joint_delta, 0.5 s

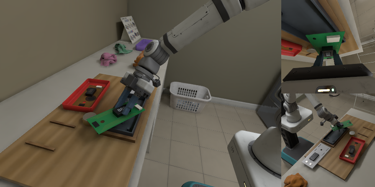R joints 8 22 111 58 44 -107, 613 54 948, 35 54 -76, -83 55 0, 30. Torso joints 416. Camera 478 432 1258, 17 -84 -52, -97 -24 7

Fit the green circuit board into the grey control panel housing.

R590616303327794319494
